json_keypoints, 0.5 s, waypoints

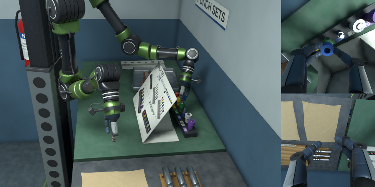R 307 -479 1098, 0 0 -100, -37 93 0, 34, tips 0 -26 146, 12 25 147, -12 25 147. L 620 71 955, 0 0 -100, -36 -93 0, 25, tips 0 20 145, 12 -21 146, -12 -21 147. Base. Camera 453 -1310 1798, -5 85 -52, 100 8 4
{"right": {"points": [307.2, -478.3, 1217.7, 316.9, -503.7, 1097.8, 296.8, -453.5, 1097.7], "thumb": [0.0, -26.0, 145.5], "index": [11.5, 25.0, 146.6], "middle": [-11.5, 25.3, 146.5]}, "left": {"points": [619.9, 70.6, 1075.0, 612.5, 50.0, 954.9, 628.4, 91.6, 955.1], "thumb": [0.0, 20.3, 145.0], "index": [11.5, -21.4, 146.0], "middle": [-11.5, -21.4, 146.7]}, "base": [0.0, 0.0, 0.000]}

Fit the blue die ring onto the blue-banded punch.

{"right": {"points": [307.1, -478.2, 1217.7, 316.9, -503.8, 1097.8, 296.7, -453.3, 1097.7], "thumb": [0.0, -26.2, 145.8], "index": [11.5, 25.3, 146.8], "middle": [-11.5, 25.6, 146.7]}, "left": {"points": [629.3, 23.5, 1063.6, 621.9, 11.0, 943.5, 637.0, 37.0, 943.7], "thumb": [0.0, 9.3, 141.5], "index": [11.5, -13.0, 143.6], "middle": [-11.5, -10.4, 143.5]}, "base": [-0.1, 0.1, 0.000]}
